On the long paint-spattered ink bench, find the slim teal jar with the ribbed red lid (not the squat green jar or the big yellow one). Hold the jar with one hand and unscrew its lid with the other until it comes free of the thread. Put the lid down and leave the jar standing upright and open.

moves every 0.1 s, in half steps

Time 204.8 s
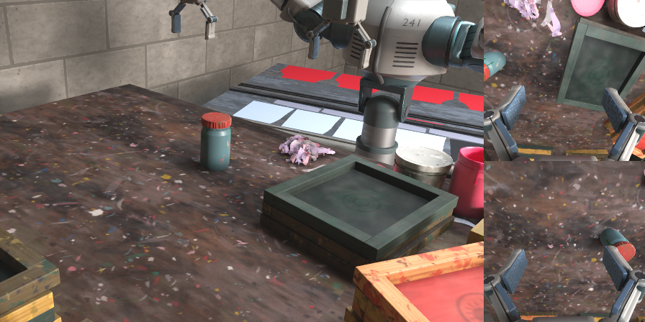C524 R473560570500600500582500443096e490507648 L550557499500600500582500442096e628515484

R504496501 L504498501
R506498492500510500500 L495502506497500503500
R508502477500528500500 L481508514490502509500
R512508455500546500500 L462518528482504518500
R515512435500560500500 L446528543474506526500
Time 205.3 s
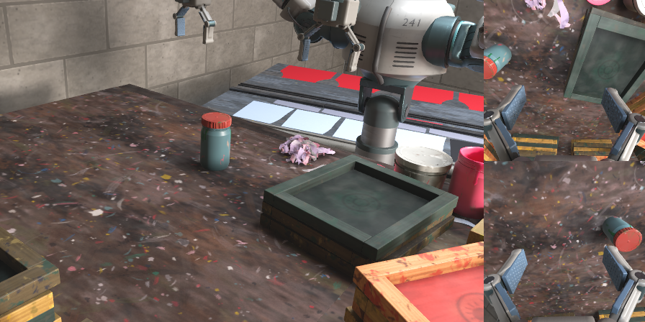C524 R474562562501600501565500424096e491503642 L543560503491599491580502440096e626515485

R516514425499568502500e502476420 L436534552468508532500
R517518422499570502500e488500424 L435536556464508535500
R519522424498570501500e479516427 L436540558464508535500
R519526424498570501500e477526428 L434540561463508536500
R520528425498570501500e479530429 L436542560462508534500
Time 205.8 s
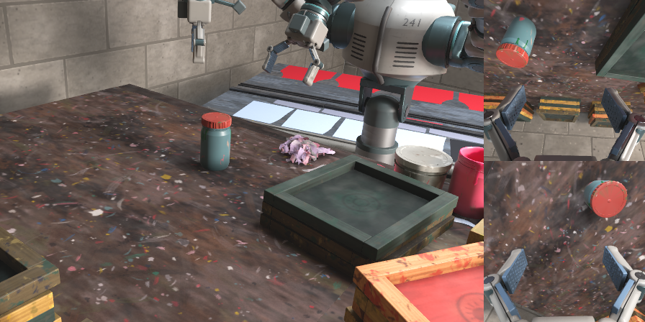C524 R479568541500600501506501400096e489502622 L525571518461583461575504434096e613511493

R523532429496572501500e480534431 L439544562462508534500
R530536431496572501500e481538435 L440546557462508534500
R534540438498570501500e488534437 L441546555460506535500
R539542449498570501500e493530446 L445546547461504532500
R541540463498570501500e500518458 L450544535465504529500e423548570
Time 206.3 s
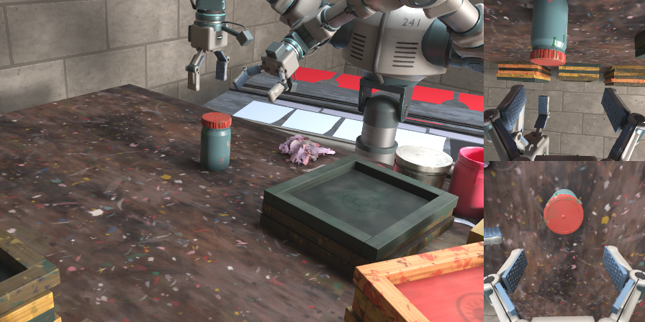C524 R487579525500600501443501418096e486510604 L508585532439551439571501429096e590515512

R538532479498560501500 L463536523472504525500e441560542
R529520492498544501500 L479524512480502518500e462552521
R520508496498528501500 L491512505489502512500e480532510
hold
hold
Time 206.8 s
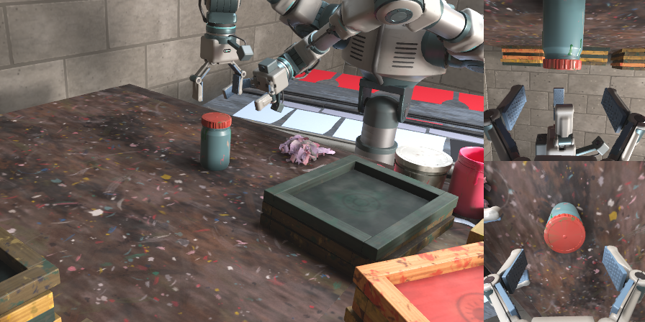C524 R491584523500600500421500438096e488510600 L503590535433535435569500428096e581524519

hold
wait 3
R506494500 L506494500
hold
hold
hold
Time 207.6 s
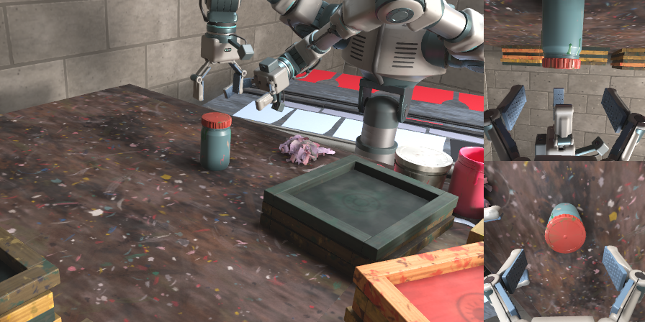C524 R492584523500600500422500438096e488509600 L504590535433536435569500428096e582524518

R501506502 L490512495e493526492
R499518504500500500487 L477530486500500500490e489552482
R499532502 L468546476e486560487
R500540500 L463556467e486560494
R502540501 L463558467e492568486
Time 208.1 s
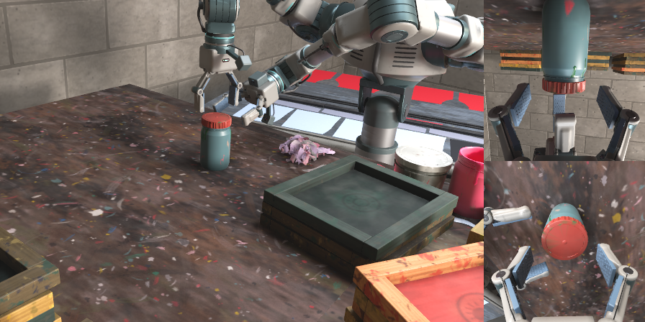C524 R491591523500600500422500438083e486512599 L497600530433536435570500428086e579535516

R504534501 L468552470e496566485
R504526501 L479538477
R502514501498500501500 L487522485
L496510495
R505498503 L502500499
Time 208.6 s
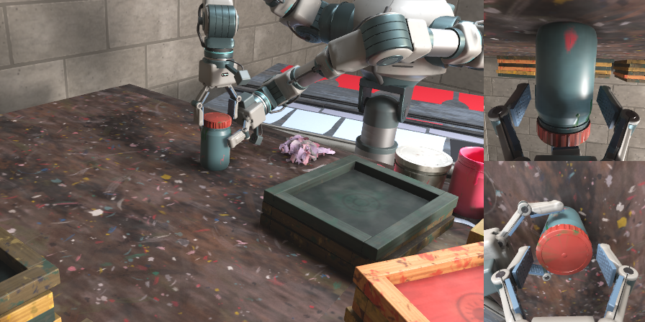C524 R491597523500600500422500438083e485514598 L490609524433536435570500428086e578546515

R504496501
R504496499500500500472 L504496499502500499469
hold
R502498501 L502496501500500500500
hold
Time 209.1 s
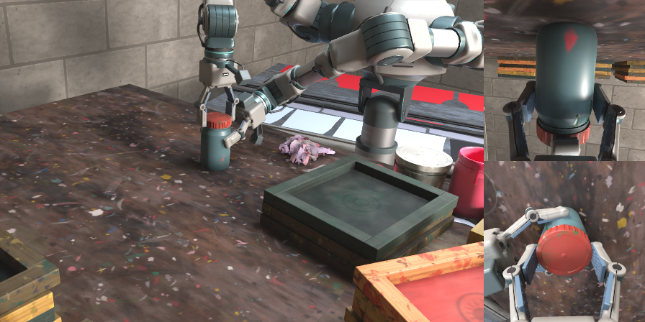C524 R491597523500600500422500438068e485514598 L490609524433536435569500428068e578546514

hold
hold
hold
hold
R502498501500490500500
R502498501500478500500
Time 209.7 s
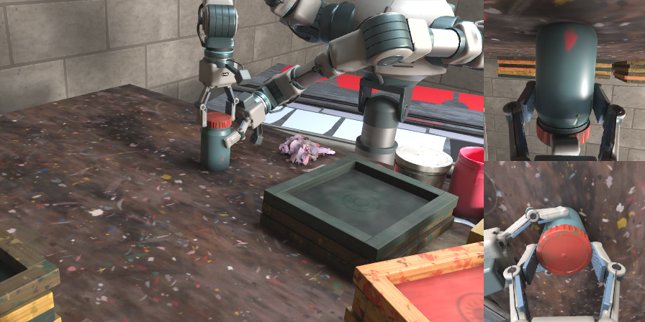C524 R491597523500600499423500437067e485514598 L490609524434536435570500429068e578546515

R502498501500462500500
R502498501500444500500
R504498501501424502500
R504498501501406502500
R504496501500396500500
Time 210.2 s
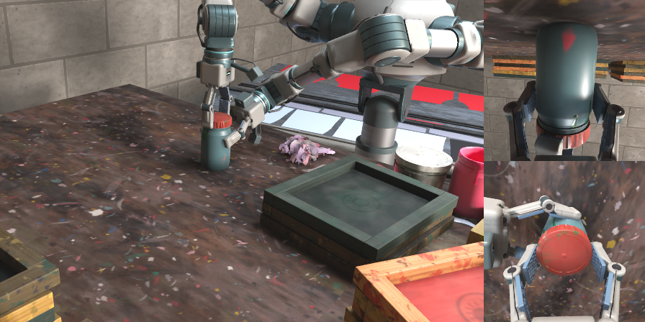C524 R491597523500600500465500406067e483517599 L490609524434536434571501430067e577546515

R504496501500396500500e485530504
R504496501500396500500
R505496503500396500500
R505496503500396500500
R505496503501398502500
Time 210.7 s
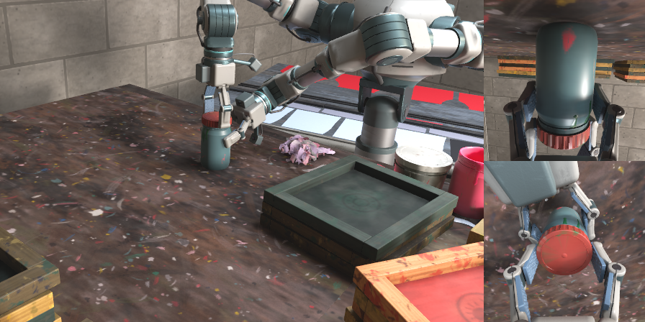C524 R491597523501600500558499419067e481522600 L490609524433536435569500428067e578546515

R505496503501398502500e490524501
R503496503500396500500
R503496503500396500500
R503496503501398502500e501498498
R503496503501398502500
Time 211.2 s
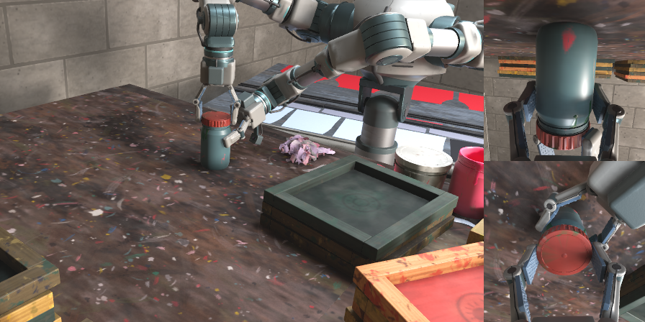C524 R491597523501600499600499501067e479525601 L490609525433536435569500428067e578546515

R502496501501396502500
R502496501501396502500e499504498
R501496502500398500500e502496499
R501496502500398500500
R501496502499396502500
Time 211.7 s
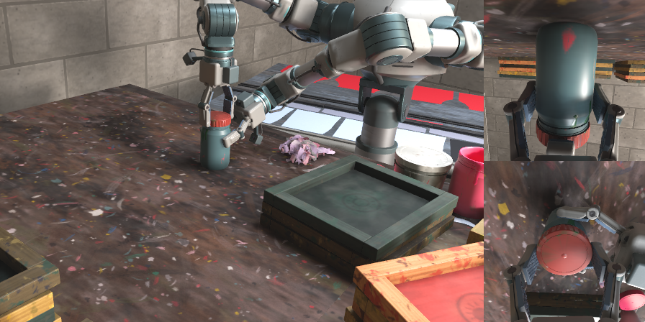C524 R491596523501600500556500583067e479525600 L490609524433536435569500428067e578546515

R501496502499396502500e501498502
R501496502500398500500
R501496502500396500500
R501496502498396501500e498504501
R501496502498398501500
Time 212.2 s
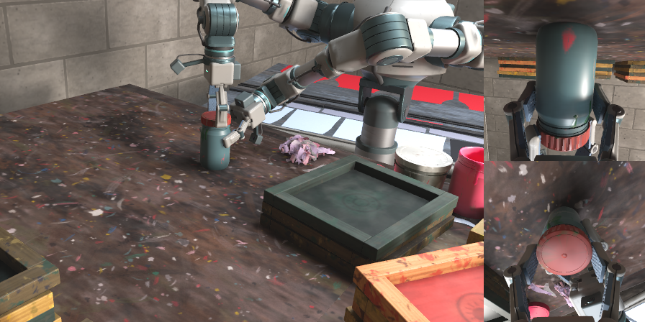C524 R491596523501600500463500593067e479526601 L490609524433536435569500428067e578546514

R500496500501398502500
R500496500501406502500
R502494499500420500500
R502490501498438501500
R502486501498456501500
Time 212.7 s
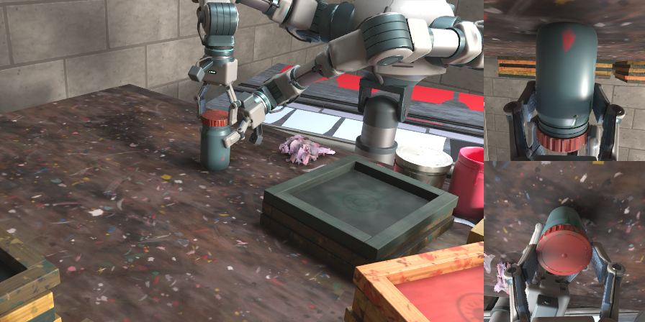C524 R491596523500600500408500538067e479527601 L490609524433536435569500428067e578546514

R502488501500478500500
hold
hold
R502484499500502500500
R496472501500506500500
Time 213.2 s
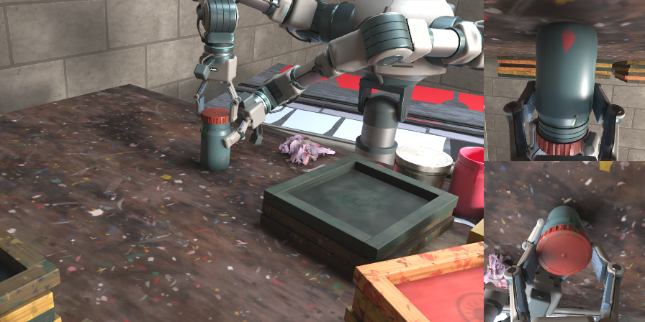C524 R491594523501600500404501529067e479527601 L490609524433536435569500428067e578546514

R473464506500512500500
R445468512500516500500
R425488515501518502500
R417514516501520502500
R421540515501520502500e495514504
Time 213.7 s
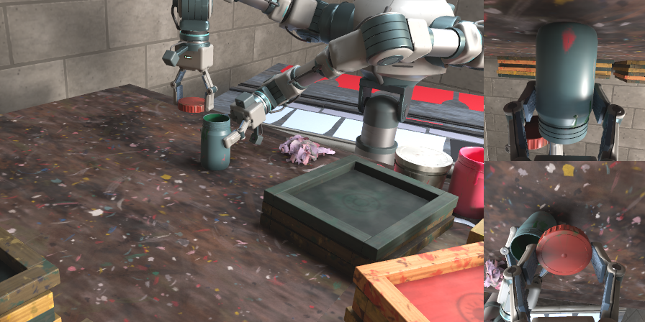C524 R475590526501600500410501543067e478527605 L490609524433536435569500428067e578546514

R431558514501520502500e495518497
R451572510499520502500
R469582507499520502500e494530487
R485582504499520502500e498522480
R495576504499520502500e499522482
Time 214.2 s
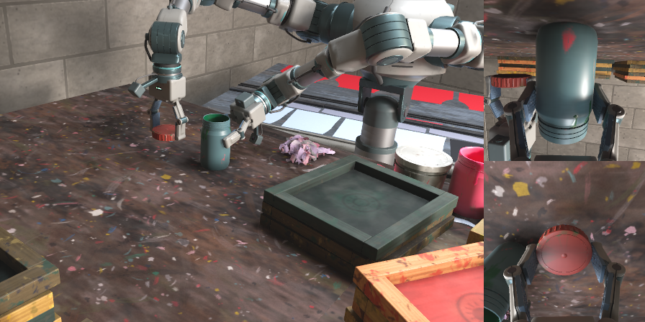C524 R462611528501600500420501560067e476532603 L490609524433536435569500428067e578546514

R501564502501520502500e500522479
R504554501500518500500e502518477
R504534501498512501500e503506482
R502520501498508501500e504502484
Re502504491
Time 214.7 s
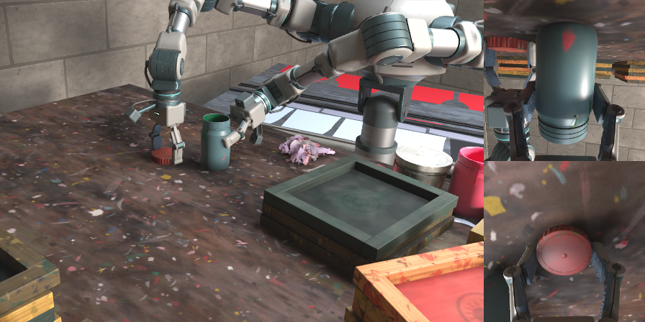C524 R462624528500600500429500570067e477534599 L490609524433536435569500428067e578546514

R504500501
hold
hold
R502496501
R502496501500500500500
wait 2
R502496501500500500517 L504496499500500500519
hold
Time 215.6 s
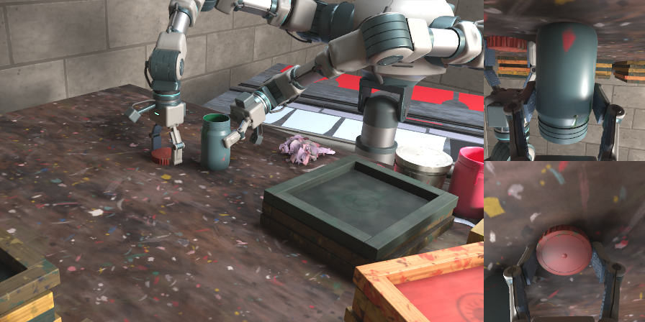C524 R462624528500600500429500571067e477534599 L490609524433536435569500428067e578546514

hold
R504496499
hold
hold
L502498501
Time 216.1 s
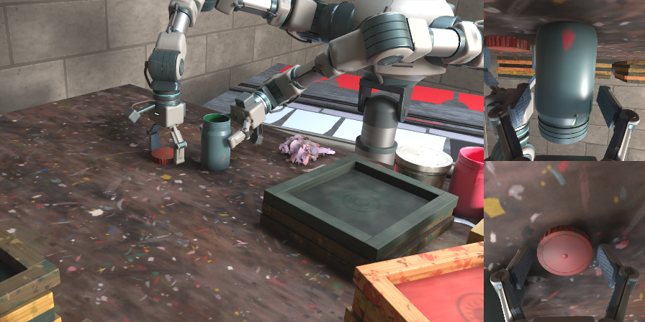C524 R462624528500600500429500571084e477534599 L490609524433536435569500428086e578545514

hold
R502488501 L508492506
R502464501 L519476515
R501436502500500500512 L531460528500500500510
R495410504 L543444540
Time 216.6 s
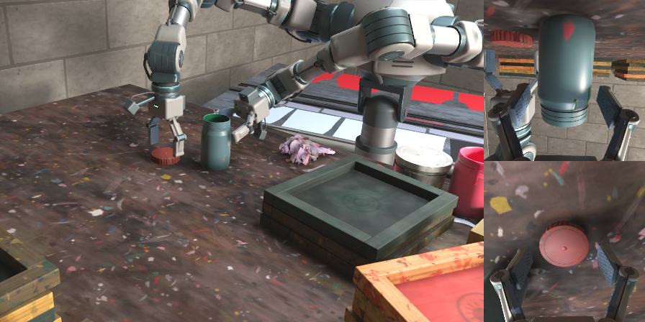C524 R461617528500600500429501571085e477531601 L494605527433537436569500428086e579542514

R487396506 L548434544
R476390505 L550430544
R468400505 L545436541
R468422505 L537446533
R476446505 L528460523
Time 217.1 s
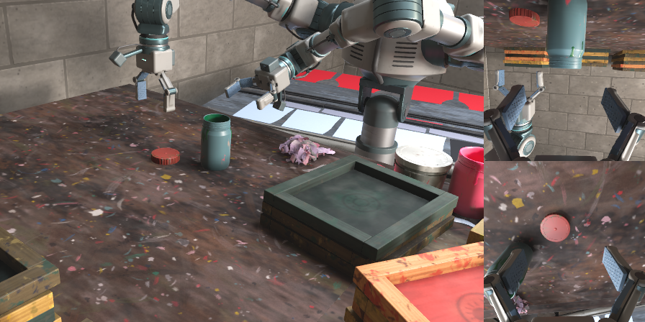C524 R454592529501600499429501570096e479523605 L505589538433537436569500428096e581530514

R490472503 L514478513
hold
hold
R502498501
hold
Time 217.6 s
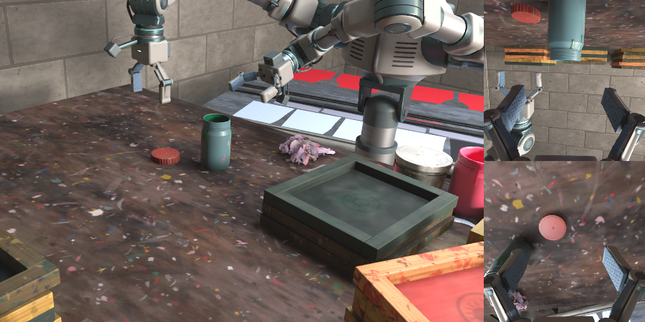C524 R452589530501600500429501570096e480522604 L507587540433537435569500428096e582529515

hold
hold
hold
hold
hold
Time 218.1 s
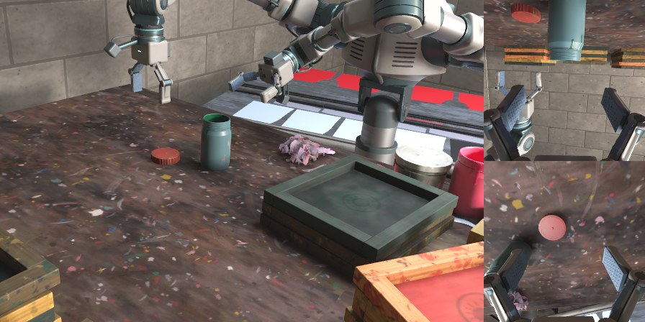C524 R452589530501600500429500570096e479522604 L507587540433537435569500428096e582529515

done
